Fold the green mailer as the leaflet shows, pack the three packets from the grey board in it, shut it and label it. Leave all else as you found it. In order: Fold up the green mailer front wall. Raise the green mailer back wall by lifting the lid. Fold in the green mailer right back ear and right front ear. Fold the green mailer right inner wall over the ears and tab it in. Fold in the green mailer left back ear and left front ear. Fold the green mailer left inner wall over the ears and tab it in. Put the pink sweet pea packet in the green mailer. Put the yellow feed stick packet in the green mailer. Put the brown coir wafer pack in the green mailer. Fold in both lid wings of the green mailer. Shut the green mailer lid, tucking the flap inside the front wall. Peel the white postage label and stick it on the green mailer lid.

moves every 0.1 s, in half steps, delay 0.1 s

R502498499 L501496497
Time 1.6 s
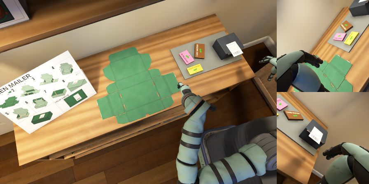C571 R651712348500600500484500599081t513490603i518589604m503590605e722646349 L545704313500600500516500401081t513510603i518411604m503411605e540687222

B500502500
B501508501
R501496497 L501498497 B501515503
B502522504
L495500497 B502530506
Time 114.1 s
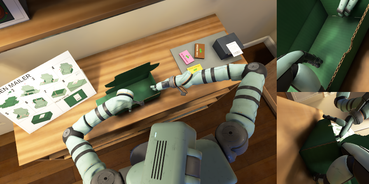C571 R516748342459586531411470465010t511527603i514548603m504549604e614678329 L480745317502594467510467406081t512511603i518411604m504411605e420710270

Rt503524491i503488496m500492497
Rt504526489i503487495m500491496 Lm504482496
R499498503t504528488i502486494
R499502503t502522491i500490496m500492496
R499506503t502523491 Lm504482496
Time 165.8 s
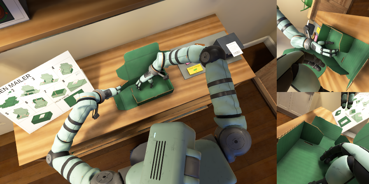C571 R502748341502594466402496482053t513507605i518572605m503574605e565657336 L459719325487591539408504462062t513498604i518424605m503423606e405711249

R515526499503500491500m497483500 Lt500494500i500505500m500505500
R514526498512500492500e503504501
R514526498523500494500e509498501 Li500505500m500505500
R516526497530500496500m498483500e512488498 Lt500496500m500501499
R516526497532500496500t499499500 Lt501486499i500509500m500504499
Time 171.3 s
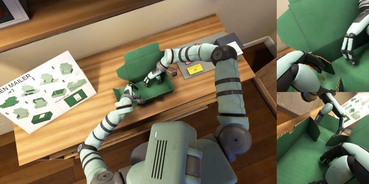C571 R513749346503594467402496481052t513507605i517572606m504571605e577659338 L490742332539591516536501407052t512493604i517428605m503429605e432733257

L520500510499500503500
Rm497513503 Lt501501500
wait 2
Li501499500
hold
Rm497513503
hold
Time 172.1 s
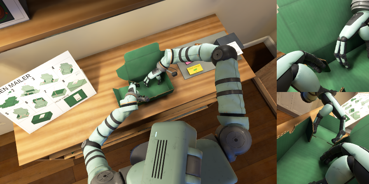C571 R513749346503594467402496481052t513507605i517572606m504572605e577659338 L493742334538591515536501407053t513493604i518428605m503429605e434733259

hold
L496498499t501501501
Rm497514503 L484498495
L467498490
L460494486i499500500
L457486485t500496500i499504500m500501500
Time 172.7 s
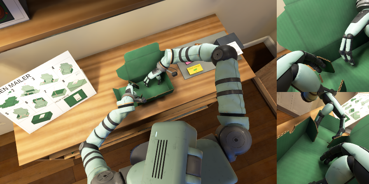C571 R513749346503594467402496481053t513507605i517572606m504572605e577659338 L487741331538591515536501407053t513494605i518428605m503429605e430733255

L467462490t500486499i499510500m500505500
L477438495t501475496i500517498m501508499
Rm496514503 L482428495500502500500t499503499i500496500m500498500
L484428495501506502500t499509500i500494500m500498500
L489448497504518511500t499519501i500485501m500491501
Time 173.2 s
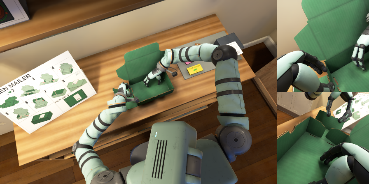C571 R513749346503594467402496481053t513507605i517572606m503572605e577659338 L481726329538591515534501406041t513486604i517433605m503431605e424726259

L491472499508530518500t500512500i500491500m500493500
L491486499512540523500m500494500
L489490499513548527500m500497500
L489492499513550527500
L491492499513550527500
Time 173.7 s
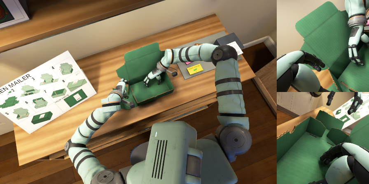C571 R513749346503594467402496481053t513507605i517572606m503572605e577659338 L478721328521597514494515401061t513497604i518424605m503424605e418720258

L491492499514550529500
L491494499514550529500
Rm497514502 L491494499514550529500
L489494499514550529500
L489494497514550529500e489486497
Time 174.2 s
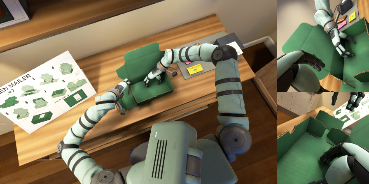C571 R513749346503594467402496481053t513507605i517572606m503572605e577659338 L475719328501598522444518419061t513497604i518424605m503424605e412714257

Rm497514503 L491494497514550529500
L491494497514550529500
L491494497513548527500
L491496499509540522500
L494496500507528516500
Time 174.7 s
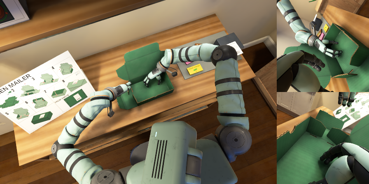C571 R513749346503594467402497481053t513507605i517572606m503572605e577659338 L472718327488593536411507455061t513497604i518424605m503424605e409709257

L496498499505514509500
Rt500499499 L498500501501504502500
hold
hold
L498498501
hold
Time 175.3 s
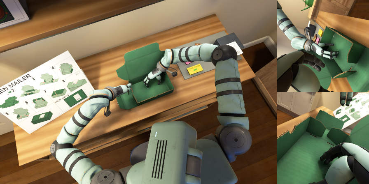C571 R513749346503594467402497481053t512506604i517572606m503572605e577659338 L472718327487591539408504461061t513497604i518424605m503424605e409709257

Rt500500501 L498500501499496496500t500505500i500495500m500495500
L499502503495486491500t500508500i500492500m500493500e506512498
Rm497513503 L501504502491474484500
Rt500501500 L501506504488462477500i500497500
L501508504487456473500t500501500
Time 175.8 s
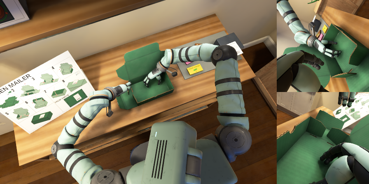C571 R513749346503594467402497481054t512506605i517572606m503572605e577659338 L472719327492595531418512443076t513505604i518416605m503417605e409711256

L501508502486454471500
L501508502486452471500e511524490
L501508502486452471500e514526491
Rm497512504 L501508502486454471500e513524494
L501508502486454471500
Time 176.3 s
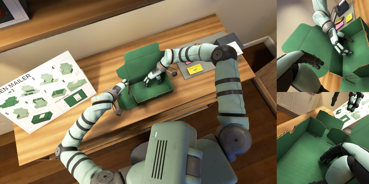C571 R513749346503594467402496481053t513507604i517572606m503572605e577659338 L473721327509598518457520412076t513505604i518417605m503417605e412717254

Rm498512504 L501508502486454471500
L501510502486454471500
L501510502486454471500
L501510502486454471500
L500510500486454471500
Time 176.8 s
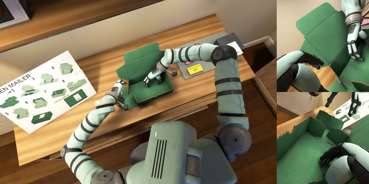C571 R513749346503594467402496481052t513507604i517572606m504572605e577659338 L474724327530594514505513401076t513505604i518417605m503417605e416723253

Rm497513503 L500508500487454473500e525524500
L500518500488462477500
L503534501491474484500
L503550501495486491500
L501562502
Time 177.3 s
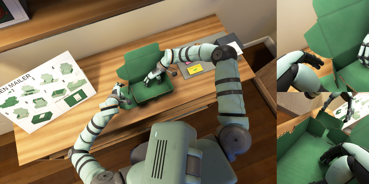C571 R513749346503594467402496481052t513507604i517572606m504572605e577659338 L475732327543589517536500407076t513505604i518417605m503417605e422730249

L508556504
L524540509
L535524516t500501500i500498500m500498500
Rm497513503 L542512520
L542506520t500501500
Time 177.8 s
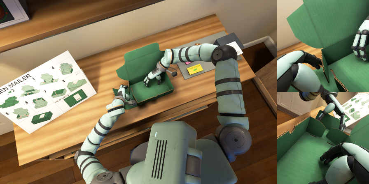C571 R513749346503594467402496481052t513507604i517572606m504572605e577659338 L482742331543589517536500407078t512506604i517415605m503415605e429735249

L540502521
L538502519
L533500517
L523500512t502501500i502499499
Lt502501500i501500500
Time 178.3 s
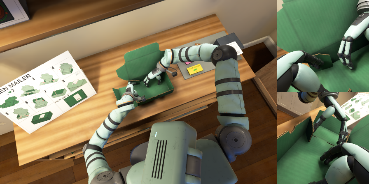C571 R513749346503594467402496481053t513507604i517572606m504572605e577659338 L492743335543589517536500407078t512506604i518415606m503416605e436736255

L501498502
Rm497513503 Lm501498500
hold
hold
hold
hold
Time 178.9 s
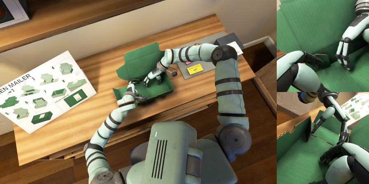C571 R513749346503594467402496481053t513507604i517572606m504572605e577659338 L492743335543589517536500407078t513506605i518415606m503415606e436736256

hold
Lt501501500
L491500499m501498500
L476502491
L463504485m500497499
L458504482
L463490483t500496500i499503500m499505500
